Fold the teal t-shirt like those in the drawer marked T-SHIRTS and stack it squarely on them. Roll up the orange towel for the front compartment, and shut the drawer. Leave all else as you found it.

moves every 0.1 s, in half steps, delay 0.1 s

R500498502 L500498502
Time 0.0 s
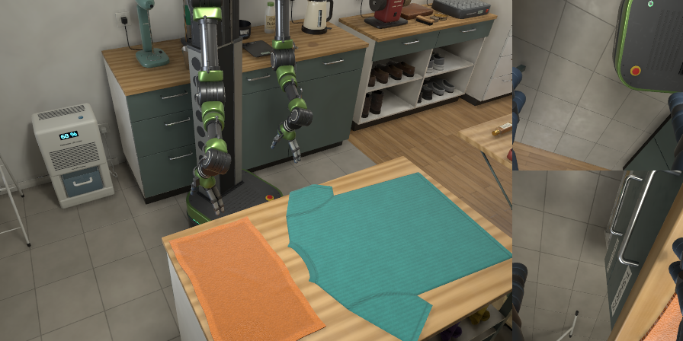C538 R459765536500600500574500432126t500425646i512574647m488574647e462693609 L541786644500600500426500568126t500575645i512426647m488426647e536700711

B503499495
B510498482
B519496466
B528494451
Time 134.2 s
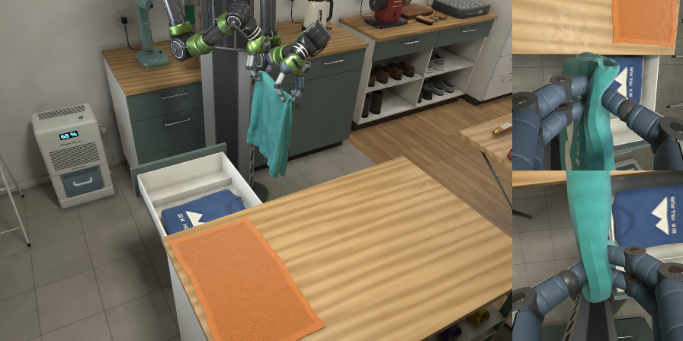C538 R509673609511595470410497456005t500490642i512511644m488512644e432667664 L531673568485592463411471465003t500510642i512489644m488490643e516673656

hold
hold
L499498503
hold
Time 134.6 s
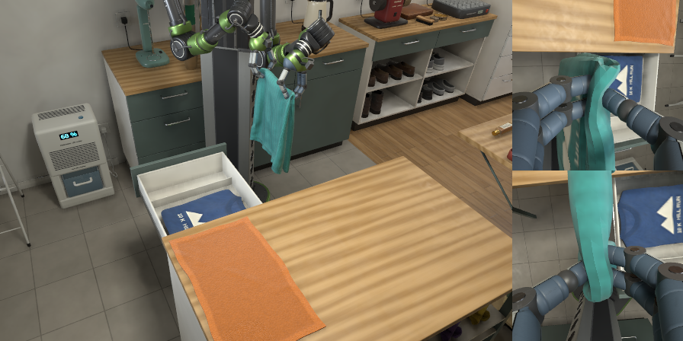C538 R512672612513595470411498455005t500490642i512511644m488512644e432668665 L533672571484592463411470464003t500510642i512489644m488490643e516673657

hold
hold
hold
R498496505
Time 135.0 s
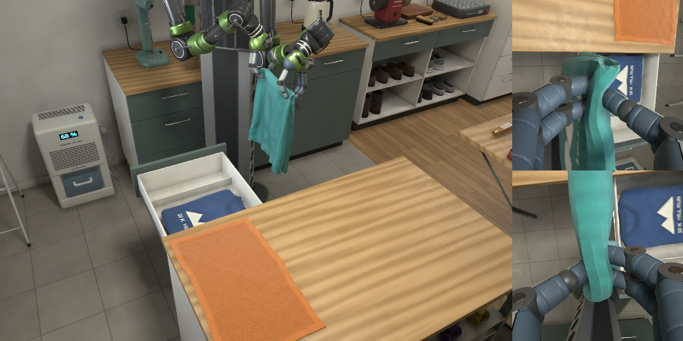C538 R511672612513595470411498455005t500490642i512511644m488512644e432668665 L533672570484592463411471464003t500510642i512489644m488490643e516673657

L498498501498502501500
hold
hold
L497498504
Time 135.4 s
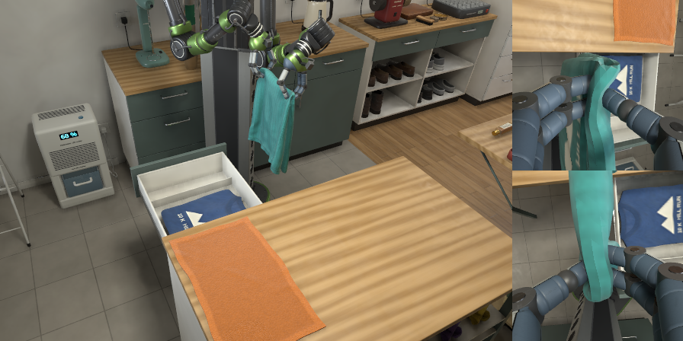C538 R512672613513595470411498455005t500490642i512511644m488512644e432668665 L533672570484591463411470465003t500510642i512489644m488490643e516673657

hold
hold
hold
hold
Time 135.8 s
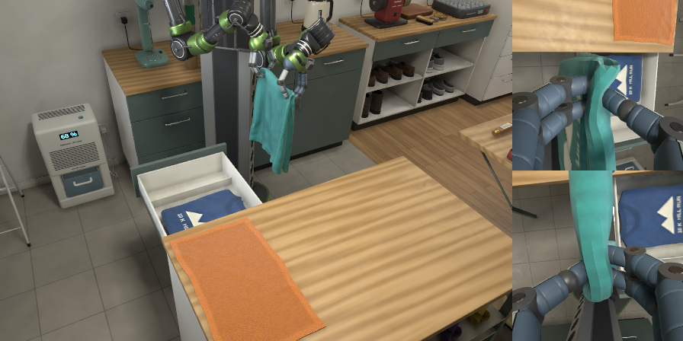C538 R512672612513595470411498455005t500490642i512511644m488512644e432668665 L533672570484591463411470465003t500510642i512489644m488490643e516673657

hold
hold
hold
R497502504 L499502503
R497510504e502512499 L499510503e500512500
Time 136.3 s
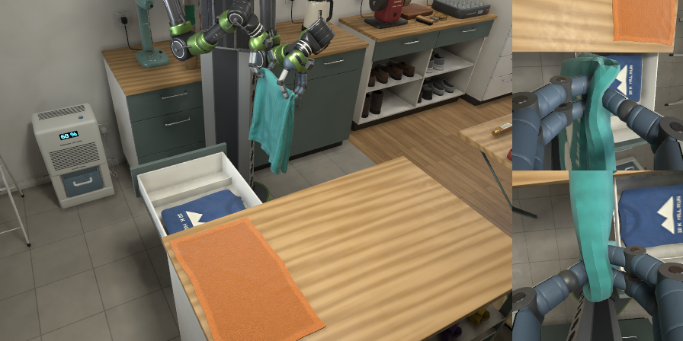C538 R512672612513595470411498455005t500490642i512511644m488512644e432668665 L533672570484591463411470465003t500510642i512489644m488490643e516673657

R497522504e502524499 L499522503e500524500
R497536504e502538499 L497534504e502540499
R499546503e502548499 L498546501e500548500
R499558503e498554501 L498556501e497552504
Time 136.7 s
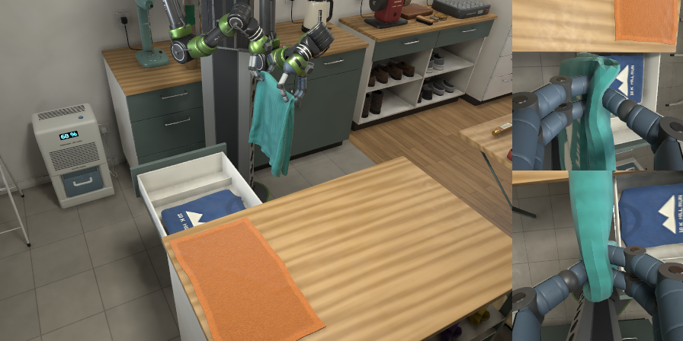C538 R511676613513595470411498455005t500490642i512511644m488512644e432671665 L533676571484591463411470465003t500510642i512489644m488490643e516676657

R499562503e496554502 L499562503e496554505
R497562504e496554502 L497560504e496554505
R497556504e498554501 L497556504e497554504
R497550504e502552499 L497550504e500554500
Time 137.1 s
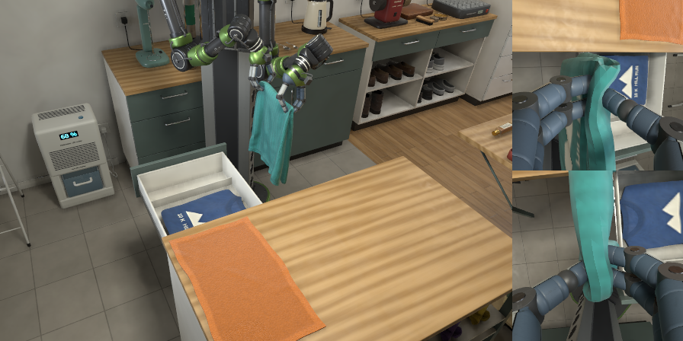C538 R512687612513595470411498455005t500490642i512511644m488512644e431680666 L533687570484591463411470465003t500510642i512489644m488490643e515685658

R497550504e502552499 L499550503e500554500
R499552503e502552499 L499552503e500554500
R499550503e502552499 L499552503e500554500
R497552504e500554500 L499552503e500554500
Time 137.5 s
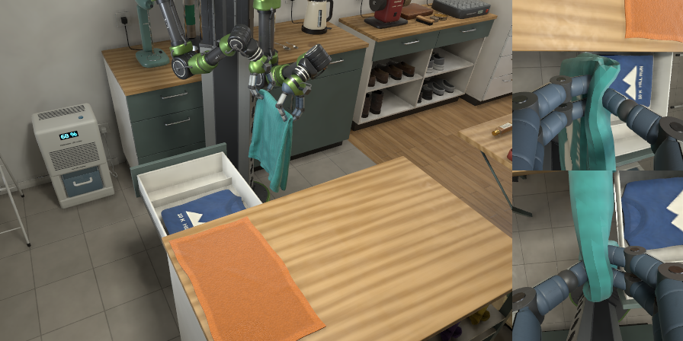C538 R512696613513595470411498455005t500490642i512511644m488512644e431689666 L533696570484591463411470465003t500510642i512489644m488490643e515694658

R497550504e502554499 L497550504e502554499
R497552504e502554499 L497552504e500554500
R497552504e502554499 L496552502e500554500
R499550503e502554499 L498550501e502554499
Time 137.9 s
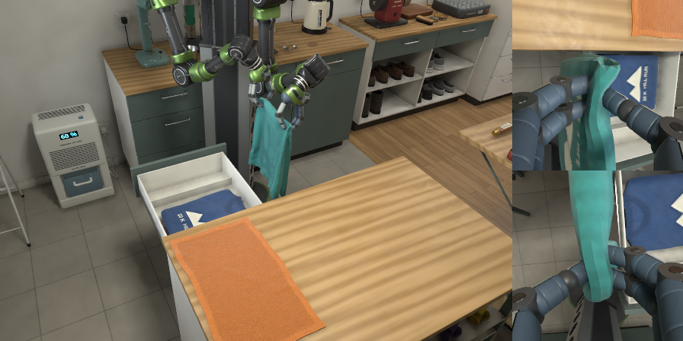C538 R511705613513595470411498455005t500490642i512511644m488512644e431698666 L533705571484591463411470465003t500510642i512489644m488490643e515703658

R499550503e502554499 L498550501e502554499
R499552503e502554499 L499552503e500554500
R497552504e502554499 L499552503e500554500
R497552504e502554499 L499552503e500554500
